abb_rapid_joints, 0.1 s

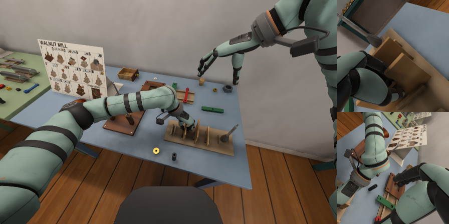R joints 76 62 -22 115 135 -110 40, 440 -143 322, 1 -1 -100, 41 91 0, 81, tips 13 -10 103, 18 89 104, 3 90 105. L joints 76 29 -67 94 108 -69 -11, 419 -79 50, 0 0 -100, 24 97 0, 2, tips 14 -34 104, 18 -49 104, 4 -48 104. Torso joints 206. Base. Head 0 43. Camera 164 -1 519, 60 0 -80, 0 -100 0
T_ROB_R: MoveAbsJ [75.9,61.5,-22.1,114.7,134.8,-109.6,39.6], vmax, fine, tool0;
T_ROB_R: g_MoveTo 80.6;
T_ROB_R: Set_thumb [12.7,-10.4,103.3];
T_ROB_R: Set_index [17.8,89.1,104.2];
T_ROB_R: Set_middle [3.5,89.7,105.2];
T_ROB_L: MoveAbsJ [75.7,28.6,-66.7,94.2,107.7,-69.4,-11.5], vmax, fine, tool0;
T_ROB_L: g_MoveTo 2.3;
T_ROB_L: Set_thumb [13.8,-33.6,104.2];
T_ROB_L: Set_index [18.4,-48.7,104.4];
T_ROB_L: Set_middle [3.8,-48.1,103.7];
Set_torso [206.2];
Set_base [0.0,0.0,0.0];
Set_head [0.0,42.9];

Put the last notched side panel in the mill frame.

T_ROB_R: Set_thumb [12.6,-10.3,103.3];
T_ROB_R: Set_index [17.8,89.0,104.3];
T_ROB_R: Set_middle [3.4,89.6,105.3];
T_ROB_L: g_MoveTo 0.0;
T_ROB_L: Set_thumb [13.8,-43.6,100.2];
T_ROB_L: Set_index [18.2,-45.5,103.4];
T_ROB_L: Set_middle [3.8,-42.1,100.7];
Set_base [-0.1,-0.1,0.0];
